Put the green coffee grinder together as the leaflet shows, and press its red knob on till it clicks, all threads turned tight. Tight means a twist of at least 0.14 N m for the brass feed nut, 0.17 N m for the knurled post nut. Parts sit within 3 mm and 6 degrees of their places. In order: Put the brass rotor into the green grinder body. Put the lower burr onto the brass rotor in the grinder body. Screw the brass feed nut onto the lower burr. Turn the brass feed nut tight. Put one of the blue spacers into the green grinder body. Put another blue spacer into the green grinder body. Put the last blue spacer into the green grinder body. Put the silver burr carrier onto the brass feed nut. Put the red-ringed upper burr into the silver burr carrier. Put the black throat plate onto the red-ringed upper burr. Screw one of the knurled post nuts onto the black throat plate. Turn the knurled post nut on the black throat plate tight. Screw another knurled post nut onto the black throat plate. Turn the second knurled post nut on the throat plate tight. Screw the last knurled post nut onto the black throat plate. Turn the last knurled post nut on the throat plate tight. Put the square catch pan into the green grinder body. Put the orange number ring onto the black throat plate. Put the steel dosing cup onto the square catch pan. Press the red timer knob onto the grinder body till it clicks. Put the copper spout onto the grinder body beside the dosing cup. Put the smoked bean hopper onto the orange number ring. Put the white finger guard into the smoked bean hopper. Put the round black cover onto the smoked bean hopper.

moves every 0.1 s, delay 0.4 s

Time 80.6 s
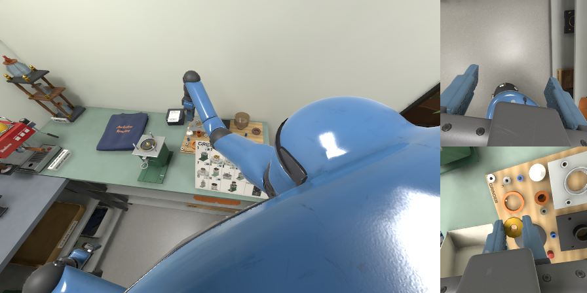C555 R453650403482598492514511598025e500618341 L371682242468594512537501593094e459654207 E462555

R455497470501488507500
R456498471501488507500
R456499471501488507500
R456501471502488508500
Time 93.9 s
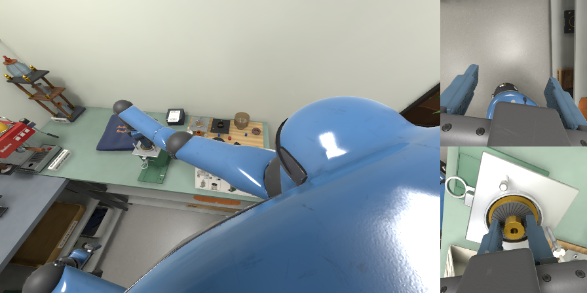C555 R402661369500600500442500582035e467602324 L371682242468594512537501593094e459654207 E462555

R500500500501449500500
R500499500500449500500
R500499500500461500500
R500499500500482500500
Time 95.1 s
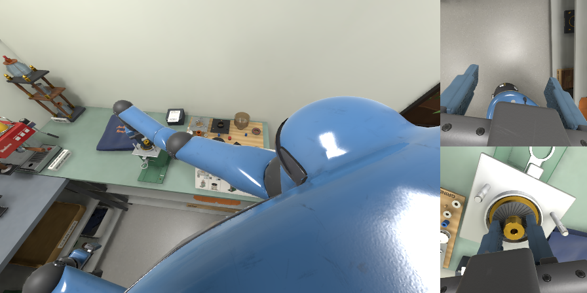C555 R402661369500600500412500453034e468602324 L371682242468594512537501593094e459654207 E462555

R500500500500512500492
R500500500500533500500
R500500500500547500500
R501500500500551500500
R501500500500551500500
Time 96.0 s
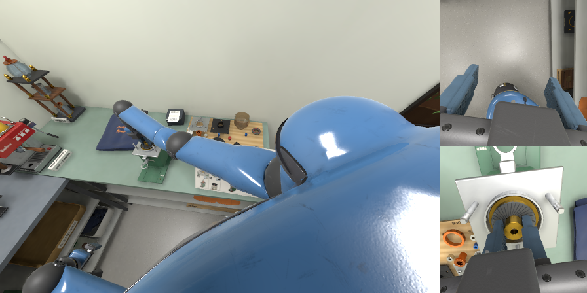C555 R402661369500600500403500524025e468602324 L371682242468594512537501593094e459654207 E462555

R501500500500551500500
R501500500500551500500
R501500500500551501500
R501500500500551501500
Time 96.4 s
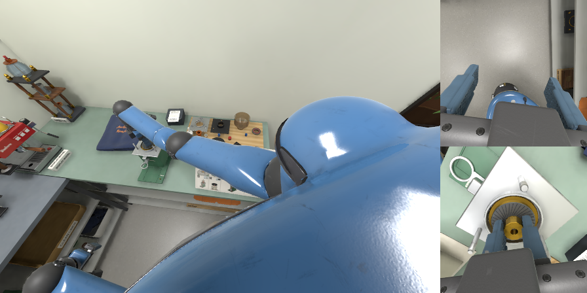C555 R402661369500600500448500585025e467601324 L371682242468594512537501593094e459654207 E462555

R501500500500551500500
R501500500500551500500
R501500500500551501500
R501500500500552501500
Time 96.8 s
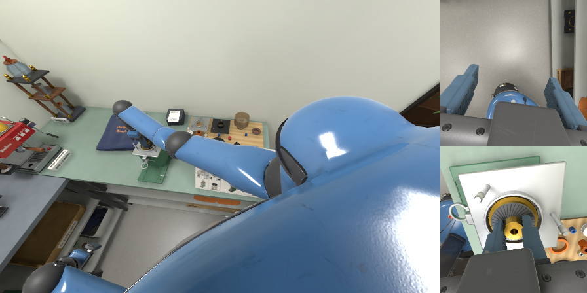C555 R402661369500600500523500597025e467601324 L371682242468594512537501593094e459654207 E462555

R501500500500551500500
R501500500500551500500
R501500500500551501500
R501500500500551501500
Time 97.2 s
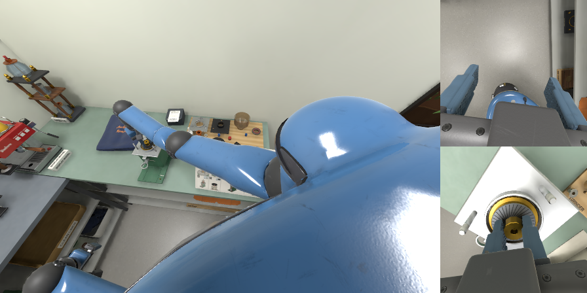C555 R402661369500600500585500552025e468601324 L371682242468594512537501593094e459654207 E462555

R500500500500551500500
R500500500500551501500
R500500500500551501500
R500500500500551500500
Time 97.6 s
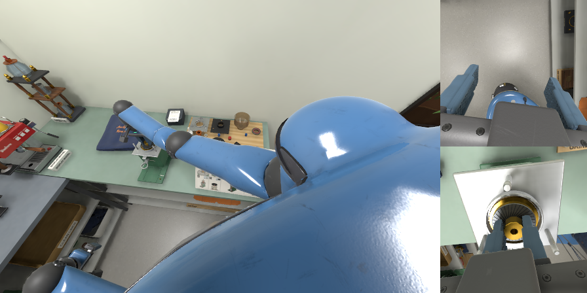C555 R402661369500600500597500476025e468601324 L371682242468594512537501593094e459654207 E462555

R500500500500551500500
R500500500500551500500
R500500500500551500500
R500500500500539500500
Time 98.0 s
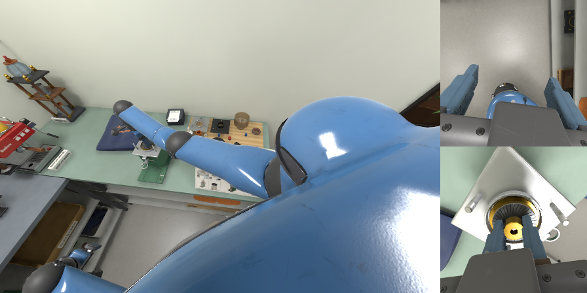C555 R401661369500600500552500415025e467601324 L371682242468594512537501593094e459654207 E462555

R500500500500519500500
hold
hold
R500500500500500500510
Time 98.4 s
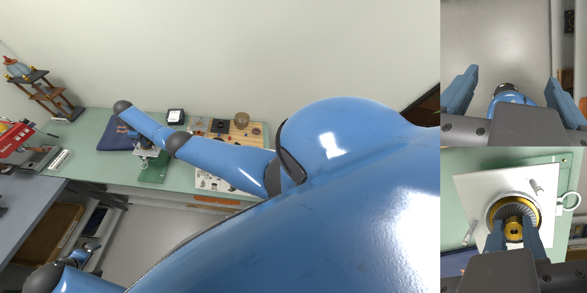C555 R401661369500600500479500402025e467601324 L371682242468594512537501593094e459654207 E462555

hold
hold
hold
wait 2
R500499500500496500500
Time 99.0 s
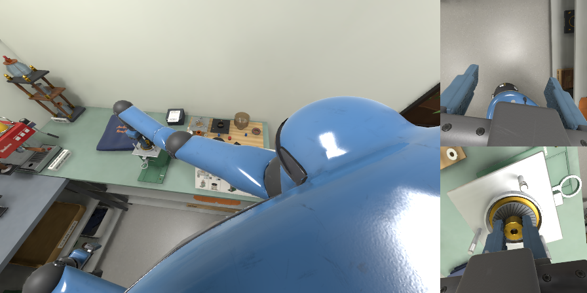C555 R401661369500600500470500405025e467601324 L371682242468594512537501593094e459654207 E462555

R501499500500478500500
R501499500500459500500
R500500500500451500500
R500500500500449500500
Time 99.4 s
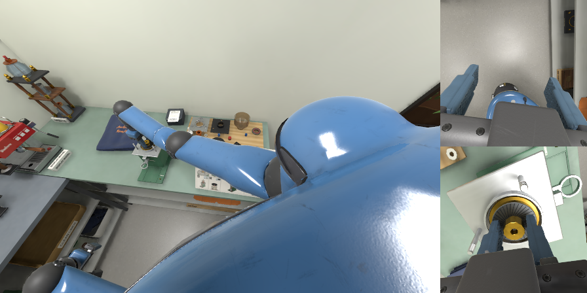C555 R401661369500600500471500404035e467601324 L371682242468594512537501593094e459654207 E462555

R500500499500449500500
R500500499500449500500
R500500500500449500500
R501499500500449500500
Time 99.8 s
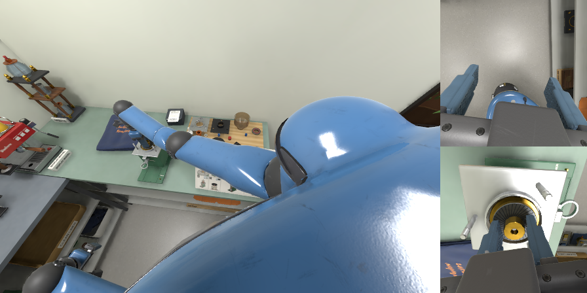C555 R401661370500600500531500405035e467601324 L371682242468594512537501593094e459654207 E462555

R501499500500449500500
R500500500500449500500
R500500500500449500500
R500500500500449500500
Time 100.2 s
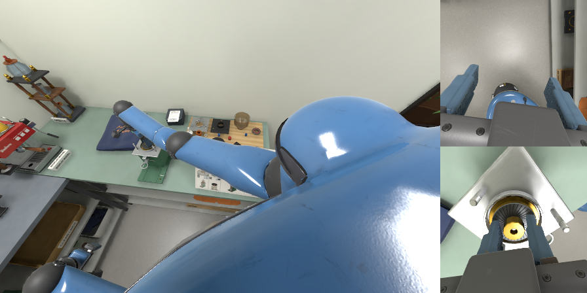C555 R401661369500600500589500455035e467602324 L371682242468594512537501593094e459654207 E462555

R500500500500449500500
R500499500500449500500
R501499500500449500500
R501500500500449500500
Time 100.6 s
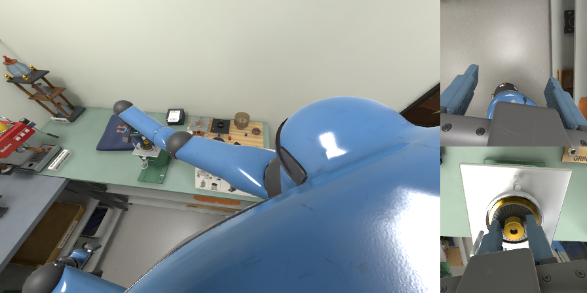C555 R401661369500600500595500532035e467602324 L371682242468594512537501593094e459654207 E462555

R500500500500449500500
R500499500501449500500
R500499500501449500500
R500500499500449499500
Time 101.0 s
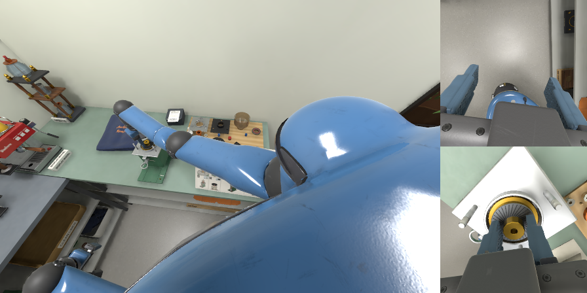C555 R402661369500600500545501589035e467601324 L371682242468594512537501593094e459654207 E462555

R500500499500449500500
R500500500500450500500
R501500500500449500500
R500499500500449500500
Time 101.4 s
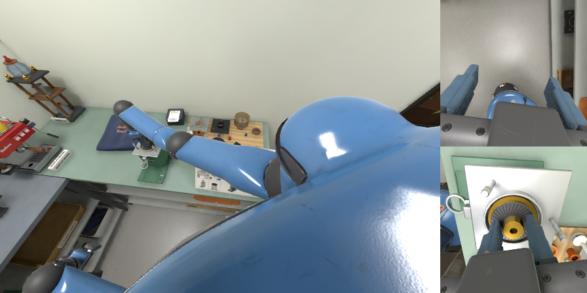C555 R402661370500600500468500595035e467601324 L371682242468594512537501593094e459654207 E462555

R500500500500449500500
R500499500500449500500
R500500500501449500500
R500500500501452500500
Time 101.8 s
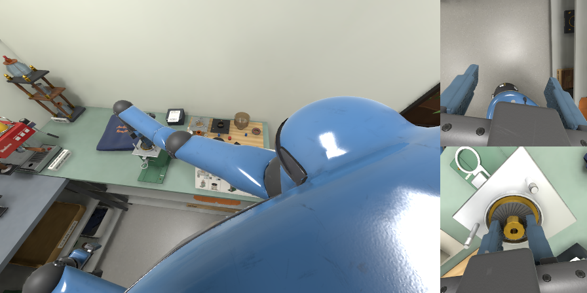C555 R402661369500600500411500545035e467601324 L371682242468594512537501593094e459654207 E462555

R500500500500471500500
R500499500
hold
R501500500500500500484
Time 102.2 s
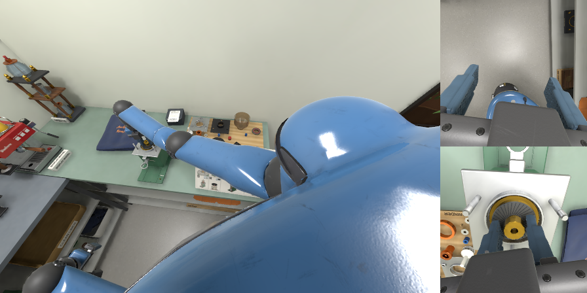C555 R401661369500600501405500469035e467602324 L371682242468594512537501593094e459654207 E462555

hold
hold
hold
hold
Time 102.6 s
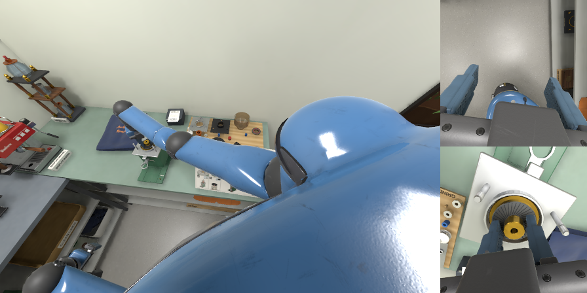C555 R401661369500600500411500454035e467602324 L371682242468594512537501593094e459654207 E462555

hold
R500499500500504500492
R500499500500522500500
R500499500500541500500
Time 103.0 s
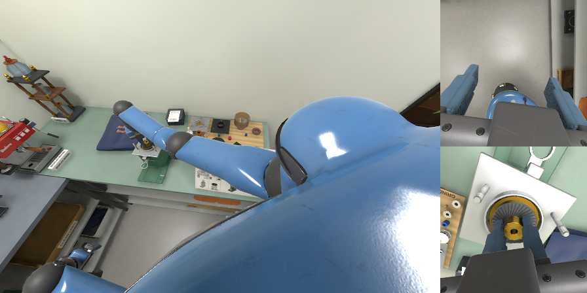C555 R402661370500600500411500454025e468602324 L371682242468594512537501593094e459654207 E462555

R501499500500549500500
R501500500500551500500
R501500500500551500500
R501500500500551500500
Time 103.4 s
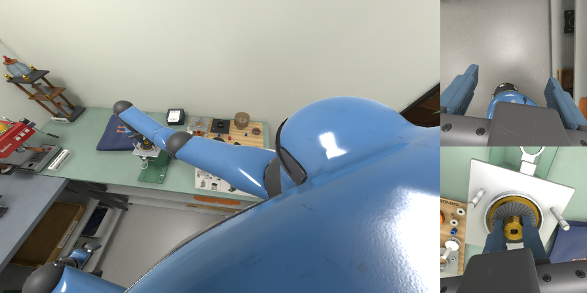C555 R401661369500600500401500485025e467601324 L371682242468594512537501593094e459654207 E462555

R501500500500551500500
R501500500500551501500
R500500500500551501500
R500500500500551500500
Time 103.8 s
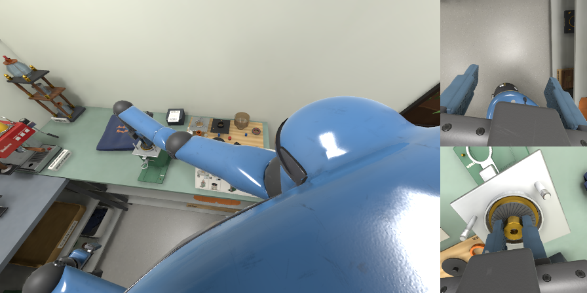C555 R402661369501600500419500559025e467601324 L371682242468594512537501593094e459654207 E462555

R500500500500551500500
R501500500500551501500
R501500500500551500500
R501500500500551500500
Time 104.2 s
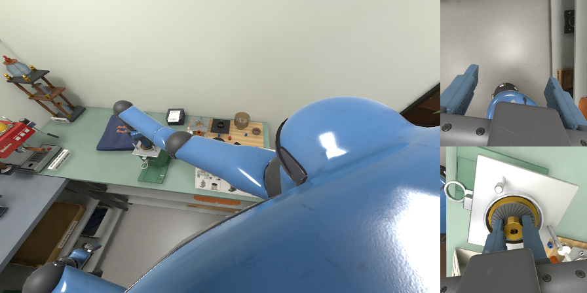C555 R401661369501600500484500599025e467601324 L371682242468594512537501593094e459654207 E462555

R501500500500551501500
R501500500500551500500
R500500500500551500500
R500500500500551500500
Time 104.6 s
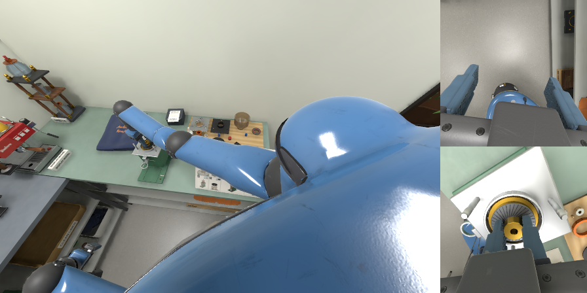C555 R402661369500600500559500581025e467601324 L371682242468594512537501593094e459654207 E462555

R501500500500551500500
R501500500500551500500
R501500500500551500500
R501500500500551500500
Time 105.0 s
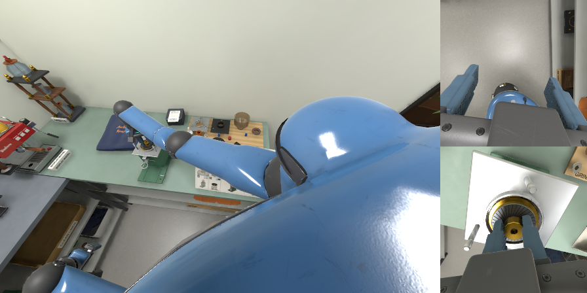C555 R401661369500600500599500516025e467601324 L371682242468594512537501593094e459654207 E462555

R501500500500551500500
R500500500500551500500
R500500500500551500500
R501500500500551500500
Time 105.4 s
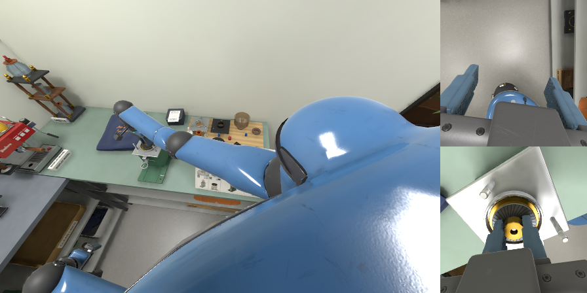C555 R402661369500600500581500441025e467601324 L371682242468594512537501593094e459654207 E462555

R501500500500551500500
R501500500500548500500
R501500500500530500500
hold
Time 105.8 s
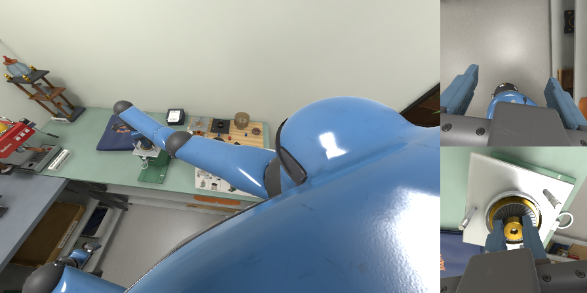C555 R401661369500600500516500401025e467601324 L371682242468594512537501593094e459654207 E462555

hold
hold
R501500500500500500510
hold
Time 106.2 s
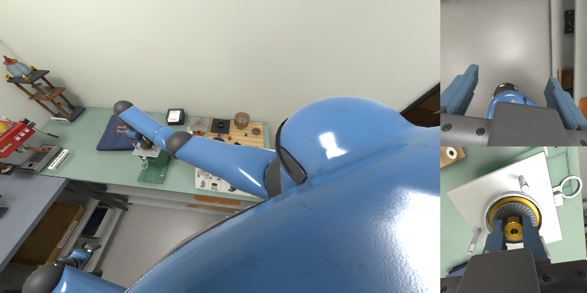C555 R402661369500600500470500405025e467601324 L371682242468594512537501593094e459654207 E462555

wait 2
R500499500
hold
R499499500500488500500
R500500500500467500500
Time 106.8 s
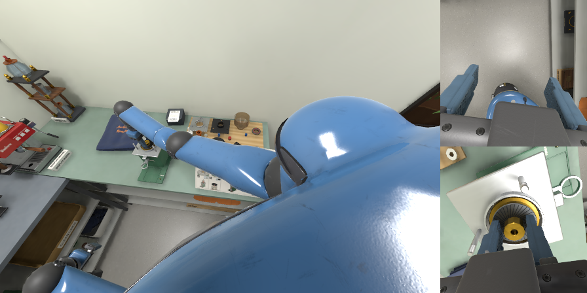C555 R402661369500600500470500405035e467602324 L371682242468594512537501593094e459654207 E462555

R500500500500454500500
R500500500500450500500
R500499500500449501500
R500499499500449501500
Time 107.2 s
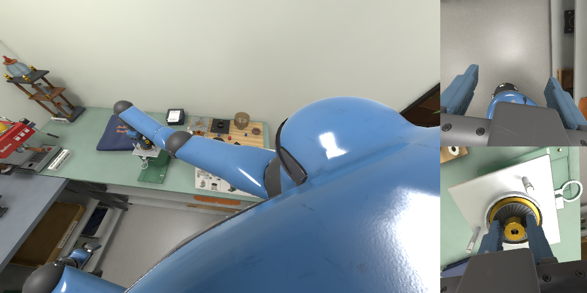C555 R402661370500600500494500400035e467601324 L371682242468594512537501593094e459654207 E462555

R500500499500449500500
R500500500500449500500
R500499500501449500500
R501499500501449500500
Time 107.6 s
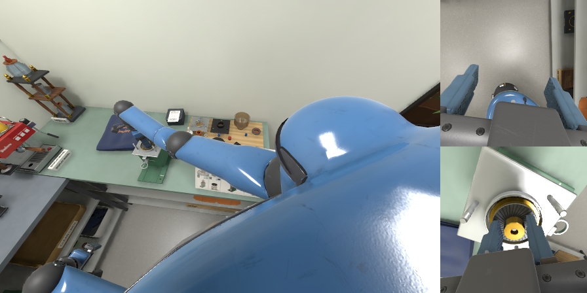C555 R401661369499600500565500424035e468602324 L371682242468594512537501593094e459654207 E462555

R501500500500449499500
R500500500500449500500
R500499500500449500500
R501500500500449500500
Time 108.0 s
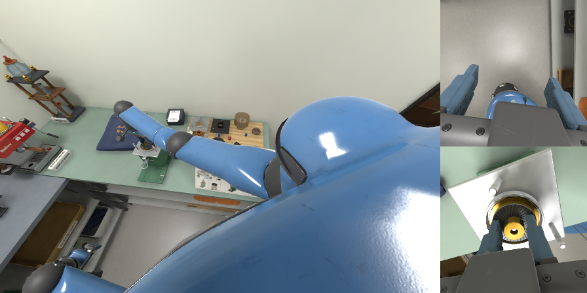C555 R402661369500600500600500493035e468602324 L371682242468594512537501593094e459654207 E462555

R500500500500450500500
R500500499500449500500
R500499500500449500500
R500500500501449500500
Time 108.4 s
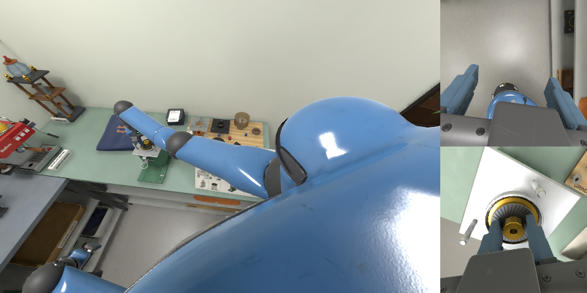C555 R402661369500600500576500565035e468602324 L371682242468594512537501593094e459654207 E462555

R500500500501449500500
R501500499500449499500
R500499500500449499500
R500499500500449500500
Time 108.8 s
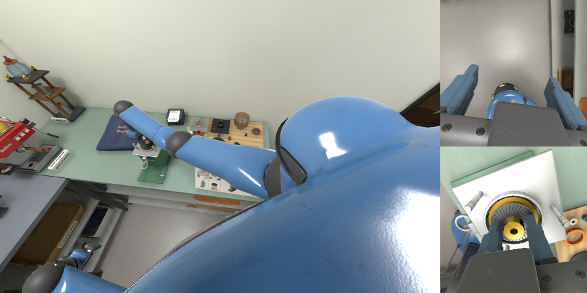C555 R401661370500600500507500600035e467602324 L371682242468594512537501593094e459654207 E462555

R500499500500449500500
R500500500500449500500
R500500500500449500500
R500500500500449500500
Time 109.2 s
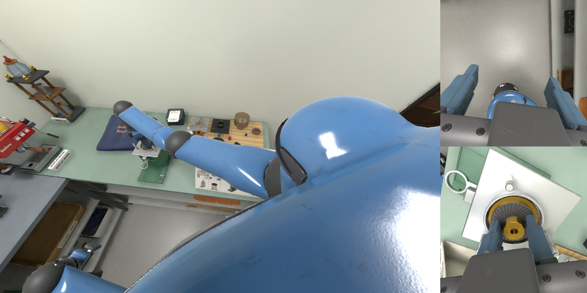C555 R401661369500600500435500576035e467601324 L371682242468594512537501593094e459654207 E462555

R500500500500449500500
R500499500500449500500
R500499500500461500500
R501500500500482501500
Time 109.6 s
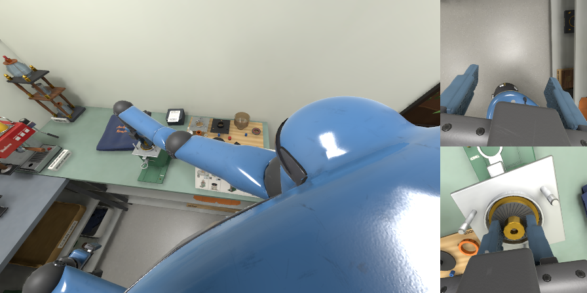C555 R401661369501600500400501507035e467601324 L371682242468594512537501593094e459654207 E462555

hold
R500500500500500500500
R500499500500500500484
hold
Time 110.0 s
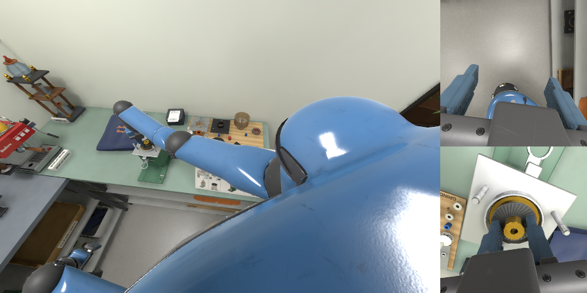C555 R401661370500600500411500454035e467602324 L371682242468594512537501593094e459654207 E462555

hold
hold
hold
hold
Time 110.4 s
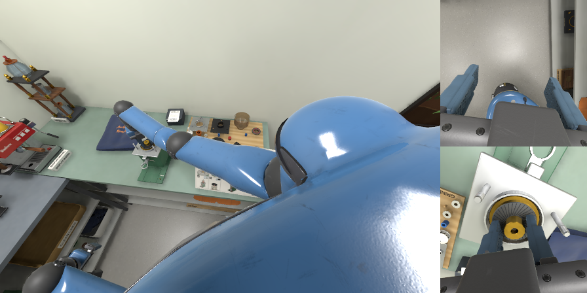C555 R402661369500600500412500453034e468602324 L371682242468594512537501593094e459654207 E462555

R500499500500512500492
R500499500500533500500
R500499500500547500500
R501499500500551500500
R501499500500551500500
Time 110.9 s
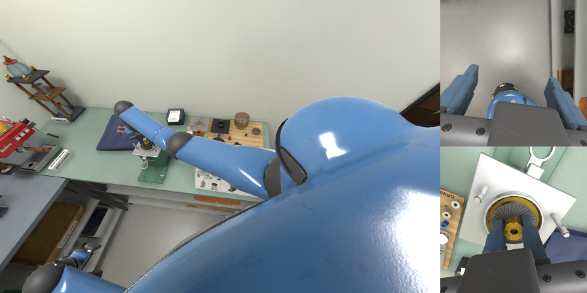C555 R402661369500600500410500456025e468602324 L371682242468594512537501593094e459654207 E462555

R501499500500551500500
R501499500500551500500
R501499500499551500500
R501499500499551500500
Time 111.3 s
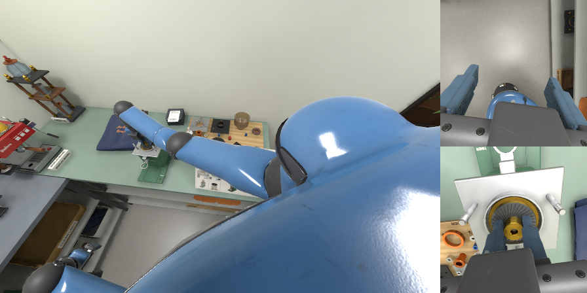C555 R402661369500600500403500524025e468602324 L371682242468594512537501593094e459654207 E462555

R501499500500551500500
R501499500500551500500
R501500500499551500500
R501500500500551500500
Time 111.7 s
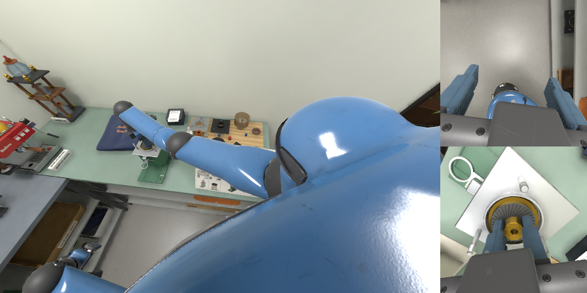C555 R402661369500600500448500585025e467602324 L371682242468594512537501593094e459654207 E462555

R501500500500551500500
R501500500500551501500
R501500500500551501500
R501500500500551500500
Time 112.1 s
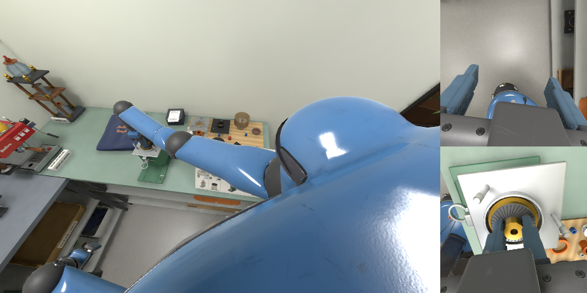C555 R401662369501600500524500597025e467601324 L371682242468594512537501593094e459654207 E462555

R501500500500551500500
R501500500500551501500
R501500500500551501500
R500500500500551501500
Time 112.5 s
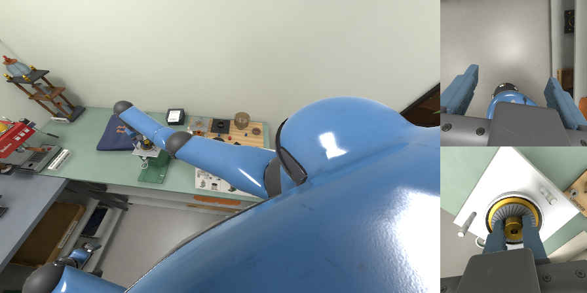C555 R402662369500600500585500552025e467601324 L371682242468594512537501593094e459654207 E462555

R500500500500551501500
R500500500500551501500
R500500500500551501500
R500500500500551501500
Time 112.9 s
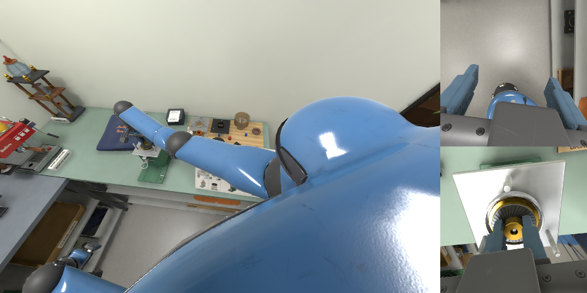C555 R402662369500600500597500476025e468601324 L371682242468594512537501593094e459654207 E462555

R500500500500551501500
R500500500500551501500
R500500500500551500500
R500500500500540500500
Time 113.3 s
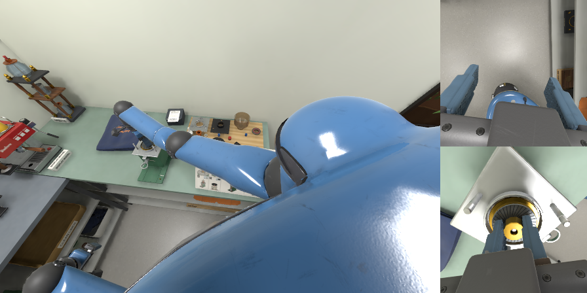C555 R402662369500600500552500415025e467601324 L371682242468594512537501593094e459654207 E462555

R500500500501519501500
hold
R500500500500500500500
hold
